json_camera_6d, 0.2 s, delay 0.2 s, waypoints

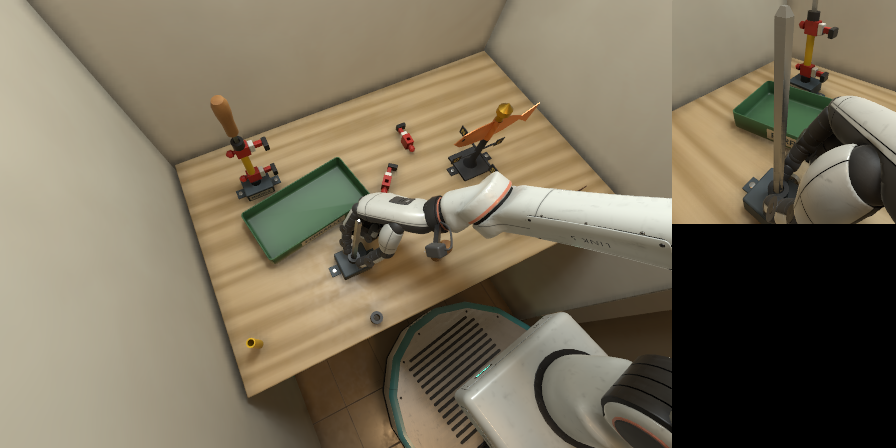R 42 65 683, -36 67 65, -71 -65 28, 7, tips 22 47 175, 23 86 177, 9 64 89, -14 60 80, -31 60 72. Base. Camera 711, -1 -39 -92
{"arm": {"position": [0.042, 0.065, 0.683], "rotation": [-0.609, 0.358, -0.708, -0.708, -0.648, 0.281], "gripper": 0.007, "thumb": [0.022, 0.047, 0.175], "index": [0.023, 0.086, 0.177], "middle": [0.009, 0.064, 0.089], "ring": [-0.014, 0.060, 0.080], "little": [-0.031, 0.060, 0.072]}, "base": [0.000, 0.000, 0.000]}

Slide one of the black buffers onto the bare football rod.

{"arm": {"position": [0.041, 0.067, 0.688], "rotation": [-0.608, 0.350, -0.712, -0.705, -0.650, 0.283], "gripper": 0.000, "thumb": [0.024, 0.070, 0.168], "index": [0.026, 0.064, 0.169], "middle": [0.009, 0.064, 0.089], "ring": [-0.015, 0.060, 0.079], "little": [-0.030, 0.059, 0.073]}, "base": [0.000, 0.000, 0.000]}
